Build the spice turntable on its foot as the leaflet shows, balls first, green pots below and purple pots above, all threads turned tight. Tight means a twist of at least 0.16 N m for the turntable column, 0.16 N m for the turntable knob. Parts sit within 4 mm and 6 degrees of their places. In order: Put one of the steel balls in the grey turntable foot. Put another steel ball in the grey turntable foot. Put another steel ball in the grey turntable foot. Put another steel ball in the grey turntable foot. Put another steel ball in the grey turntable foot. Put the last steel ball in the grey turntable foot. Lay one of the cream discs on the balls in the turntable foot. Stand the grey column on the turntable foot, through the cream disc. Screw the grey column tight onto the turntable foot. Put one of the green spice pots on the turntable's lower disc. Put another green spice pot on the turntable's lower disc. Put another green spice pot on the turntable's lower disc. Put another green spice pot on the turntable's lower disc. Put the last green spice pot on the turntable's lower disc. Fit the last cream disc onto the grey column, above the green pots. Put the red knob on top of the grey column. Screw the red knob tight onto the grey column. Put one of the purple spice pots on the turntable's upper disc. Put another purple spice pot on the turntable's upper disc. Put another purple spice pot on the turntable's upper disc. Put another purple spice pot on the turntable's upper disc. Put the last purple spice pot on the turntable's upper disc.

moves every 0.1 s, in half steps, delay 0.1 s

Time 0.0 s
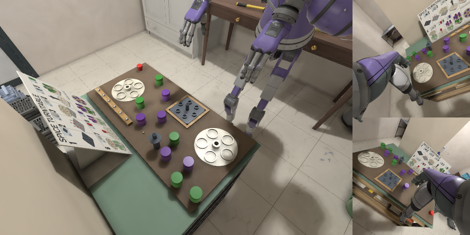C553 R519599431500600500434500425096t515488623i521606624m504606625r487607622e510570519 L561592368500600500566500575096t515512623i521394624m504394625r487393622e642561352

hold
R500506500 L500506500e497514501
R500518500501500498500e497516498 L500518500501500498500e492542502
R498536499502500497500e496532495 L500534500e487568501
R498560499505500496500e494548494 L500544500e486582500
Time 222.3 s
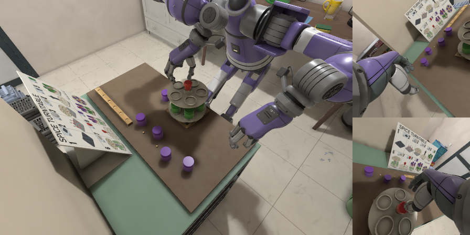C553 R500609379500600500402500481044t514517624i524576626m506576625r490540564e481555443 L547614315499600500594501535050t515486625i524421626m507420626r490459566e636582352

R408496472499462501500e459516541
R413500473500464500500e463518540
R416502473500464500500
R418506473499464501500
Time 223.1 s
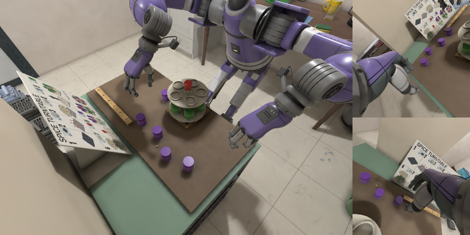C553 R465613368500600501425501434050t514514624i524579626m506580625r490540566e467564457 L547614315499600500594501535050t515486625i524421626m507420626r490459566e636582352

R468586490499464501500e479548516
R479588494500466500500e482552513
R488584495499470499500e486552509
R494576497499476499500e490542507
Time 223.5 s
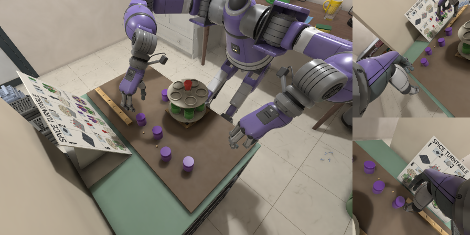C553 R459630366500600501444501417050t514514624i524579626m506580625r490540566e462575460 L547614315499600500594501535050t515486625i524421626m507420626r490459566e636582352

R499560499500484500500
R499546501500492500500
R500524500
R500508500
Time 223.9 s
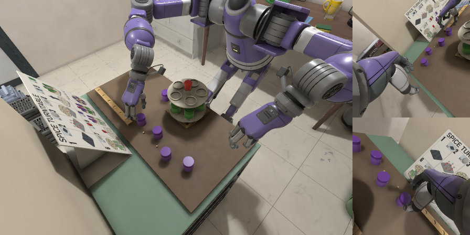C553 R458642366500600501453501412050t514514624i524579626m506580625r490540566e461582461 L547614315499600500594501535050t515486625i524421626m507420626r490459566e636582352

hold
hold
R501512499497498500500
R501524499
R500530500
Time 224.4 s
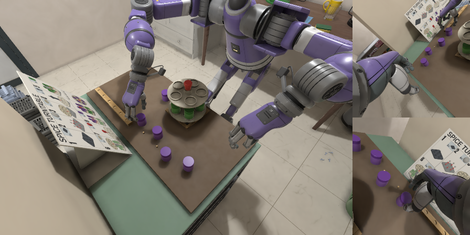C553 R459643365500600500453500412050t514514624i524579626m506580625r490540566e461584461 L547614315499600500594501535050t515486625i524421626m507420626r490459566e636582352

R500526500t501504500i500497500m500497500
R500520500500498500500t501506500i500495500m500495500
R500512500i500494500m500495500
R500506500500500500500t500504500i500494500m500495500
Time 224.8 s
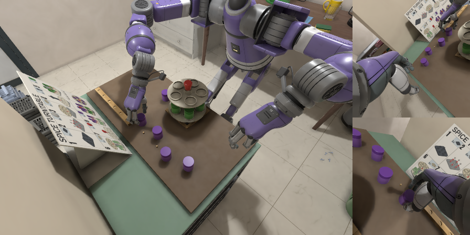C553 R459649365500600500454500411045t515517624i524577626m506577625r490540566e461587461 L547614315499600500594501535050t515486625i524421626m507420626r490459566e636582352

R500502500500502500500t500504500i500494500m500495500
Ri500494500m500495500
Rt500499500i500499500m500495500
Rt500502499i500497499m500499499
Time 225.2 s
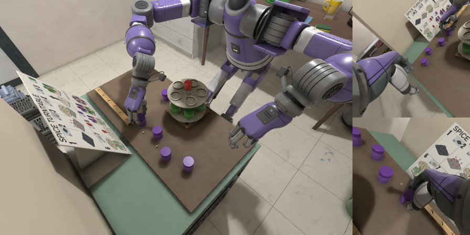C553 R459649365500600500454500411036t515520625i524571626m506572626r490540566e461587461 L547614315499600500594501535050t515486625i524421626m507420626r490459566e636582352

Rt500508499i499496499m500498499r500500499
R500498500t501513498i499494499m500497499r500500497
R500480500t501513498m500496499
R501456501t501512498i499493499m500494499r500500497
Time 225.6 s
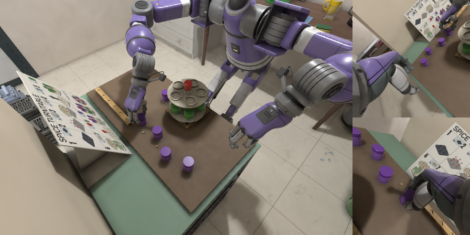C553 R459649365500600500454500411034t515521624i524570626m506571625r490540565e461587461 L547614315499600500594501535050t515486625i524421626m507420626r490459566e636582352

R503430503i499492498m500494498r500500497e499460510
R507410504e502446507
R516400509t501512498r500500497
R528398517
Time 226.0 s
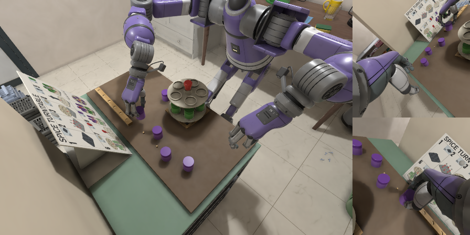C553 R459636366500600499454499411033t515521624i524569626m506570625r490540561e461580462 L547614315499600500594501535050t515486625i524421626m507420626r490459566e636582352

R542408528r500501497
R559424539501500499500e502452527
R575454548e502458527
R585480555r500501498
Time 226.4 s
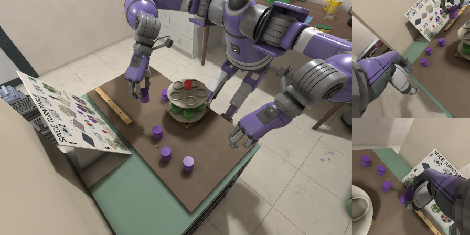C553 R468617371500600499454499411033t515521624i524569626m506570625r490541558e461569467 L547614315499600500594501535050t515486625i524421626m507420626r490459566e636582352

R590496559
R588500558
R578500548e503482508
R569502543e506482503
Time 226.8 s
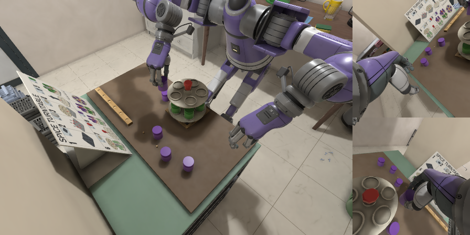C553 R486614383500600499454499411033t515521624i524569626m506570625r490542556e461565472 L547614315499600500594501535050t515486625i524421626m507420626r490459566e636582352

R555502535e507484498
R541502527
R522500512
R507502504
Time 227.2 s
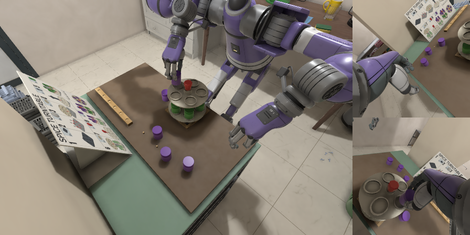C553 R498614391500600499454499411033t515521624i524569626m506570625r490542556e462562473 L547614315499600500594501535050t515486625i524421626m507420626r490459566e636582352

hold
hold
R500508497
R501516496
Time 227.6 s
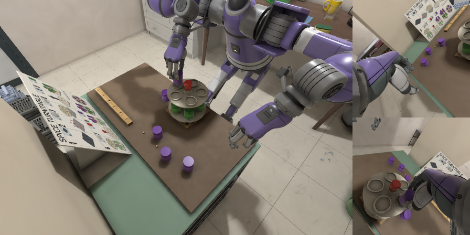C553 R499614391500600500454500411033t515521624i524569626m506570625r490542556e462562472 L547614315499600500594501535050t515486625i524421626m507420626r490459566e636582352

R501518499
R500516500
R500514500
R500510500
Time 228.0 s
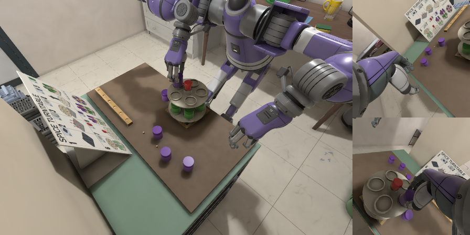C553 R499618391500600500454500411033t515521624i524569626m506570625r490542556e462563471 L547614315499600500594501535050t515486625i524421626m507420626r490459566e636582352

hold
hold
R501500501
R503500503
R504500504
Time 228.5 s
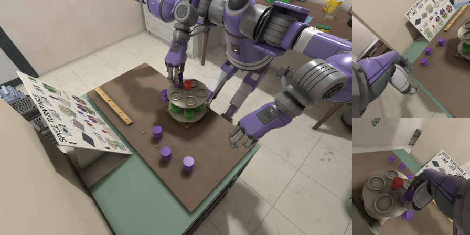C553 R499619391500600500454500411033t515521624i524569626m506570625r490542556e462564471 L547614315499600500594501535050t515486625i524421626m507420626r490459566e636582352

R504500504
hold
hold
R499500499
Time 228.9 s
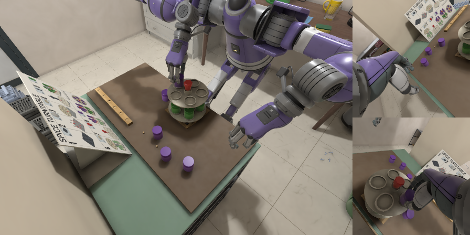C553 R500619392500600500454500411033t515521624i524569626m506570625r490542556e462564471 L547614315499600500594501535050t515486625i524421626m507420626r490459566e636582352

R497500497t501510498i500495499m500497499r500501500
Rt500503500i500498500m500499500
Rt500499500i500501500m500501500r500499500
Rt500499500m500501500r500499500
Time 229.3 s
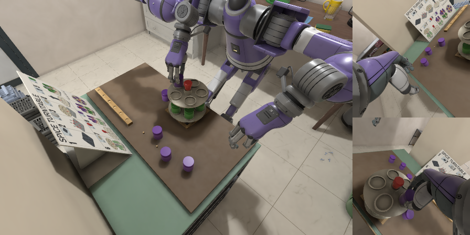C553 R500619391500600500454500411035t515520625i524570626m506571625r490543556e462564471 L547614315499600500594501535050t515486625i524421626m507420626r490459566e636582352

Rt500498500i500502500m500502500
Rt500498500i500503500m500502500
Rt500495500i500507500m500505500r500500502
Rt500497500r500499505
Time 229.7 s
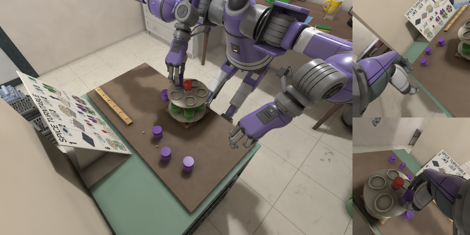C553 R500619391500600500454500411040t515518625i524573626m506573625r490542556e462564471 L547614315499600500594501535050t515486625i524421626m507420626r490459566e636582352

Rt500499500i500504500r500498506
Rr500498506
Rm500501500r500500505
R500498500
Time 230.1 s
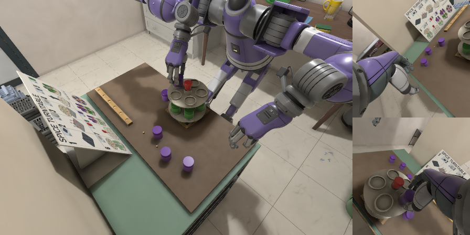C553 R500619391500600500454500411046t515516625i524578626m506577625r490540563e462564471 L547614315499600500594501535050t515486625i524421626m507420626r490459566e636582352

R499484501r500501502
R493466504
R471466519500496500500r500500501
R445482536500492500500e484506573
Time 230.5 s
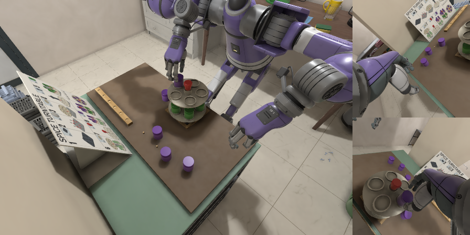C553 R499614392500600500454500411046t515516625i524578626m506577625r490541565e462563472 L547614315499600500594501535050t515486625i524421626m507420626r490459566e636582352

R434518542500490500500e480526580
R443554537500488500500e480546569
R461578524500486500500e483554547
R477590516500486500500e488556527
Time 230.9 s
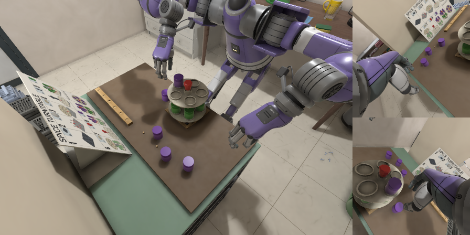C553 R486620400500600500461500408046t515516625i524578626m506577625r490541566e458568487 L547614315499600500594501535050t515486625i524421626m507420626r490459566e636582352

R489588509500488500500e492548512
R496578504500490500500t500499500i500501500m500501500
R499560501500494500500t500498500i500502500m500502500
R497546500500496500500
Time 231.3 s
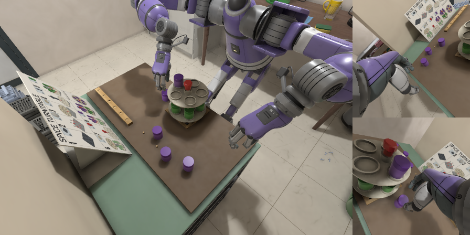C553 R484638402500600500469500405047t515516625i524578626m506578625r490541566e456578491 L547614315499600500594501535050t515486625i524421626m507420626r490459566e636583352

R499526501
R500510500m500501500
hold
hold
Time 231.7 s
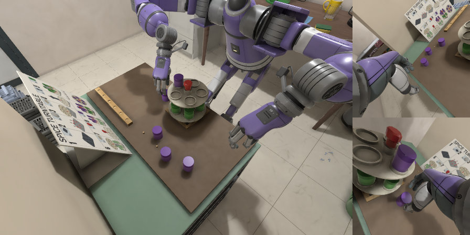C553 R484642402500600500470500405050t515514625i524579626m506580625r490541566e455582491 L547614315499600500594501535050t515486625i524421626m507420626r490459566e636583351

R500512500
R500524500
R499530499
R499528499t500503500i500497500m500497500
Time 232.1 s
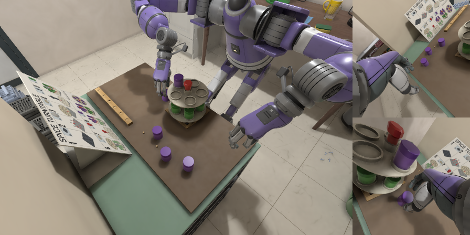C553 R484645402500600500470500405050t515514625i524579626m506580625r490541566e455583491 L547614315499600500594501535050t515486625i524421626m507420626r490459566e636583351

R500522500t500505500i500494500m500495500
R500514500t500505500m500495500
R500506500t500505500i500494500m500495500
R500502500500502500500t500505500i500494500m500495500
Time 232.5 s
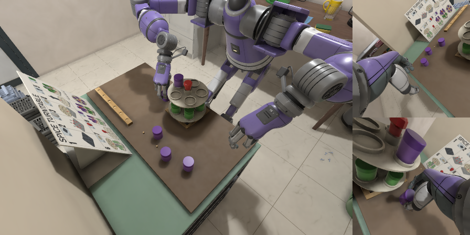C553 R484649402500600500470500405041t515519625i524574626m506575625r490541566e455586490 L547614315499600500594501535050t515486625i524421626m507420626r490459566e636583351

Rt500505500i500494500m500495500
Rt500500499i500498500m500495500
Rt501503499i499497499m500499499
Rt501508498i499495499m500498499r500500499
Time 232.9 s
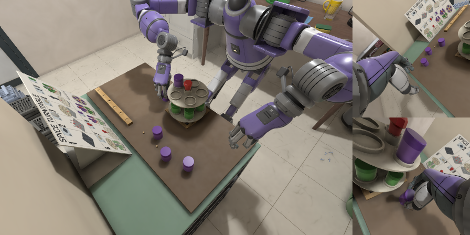C553 R484650402500600500469500405036t515519625i524570626m506570626r490541566e455586490 L547614315499600500594501535050t515486625i524421626m507420626r490459566e636583351

R500496500t501512498i499495499m500498499r500500497
R500480500500498500500e501482501
R500458500499494501500t501510499i499494499m500497499r500500497e503470506
R501436501500486500500r500500497e503460514
